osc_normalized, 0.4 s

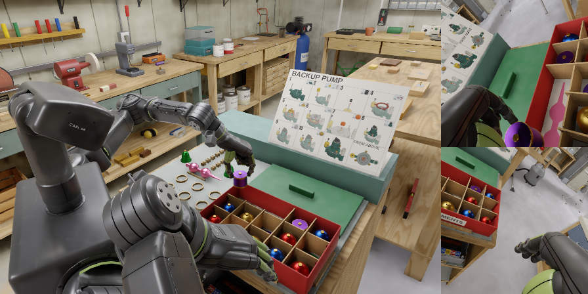R 218 -259 1125, 0 0 -100, 100 0 0, 96, tips 15 -12 123, 21 106 124, 4 106 125, -13 107 122, -28 104 102. L 486 120 1010, 3 -1 -100, -91 40 -3, 25, tips 15 -19 125, 15 -73 125, 7 -44 65, -10 -42 58, -21 -41 52. Base. Camera 72 -526 1531, 41 77 -48, 87 -49 -3

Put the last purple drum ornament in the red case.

[0.001, -0.004, -0.001, 0.000, 0.000, 0.000, -1.00, 0.000, 0.000, 0.000, 0.000, 0.000, 0.000, 0.000, 0.000, 0.000, 0.000, 0.000, 0.000, 0.000, 0.000, 0.000, -0.032, -0.577, -0.009, 0.007, 0.002, 0.015, 0.81, 0.000, 0.000, 0.000, 0.000, 0.000, 0.000, 0.000, 0.000, 0.000, 0.000, 0.000, 0.000, 0.000, 0.000, 0.000, 0.000, 0.000, 0.000]
